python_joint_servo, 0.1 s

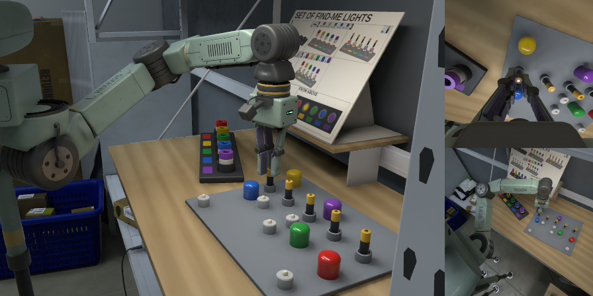R joints -46 113 75 101 64 99 90, 681 -80 63, 0 0 -100, 50 -87 0, 11. Torso joints 570. Base. Camera 426 -828 376, 19 92 -33, 98 -20 -1
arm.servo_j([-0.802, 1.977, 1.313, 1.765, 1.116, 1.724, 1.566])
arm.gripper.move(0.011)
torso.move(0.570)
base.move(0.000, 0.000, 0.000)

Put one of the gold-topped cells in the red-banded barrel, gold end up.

arm.servo_j([-0.798, 1.993, 1.296, 1.741, 1.099, 1.746, 1.573])
arm.gripper.move(0.007)
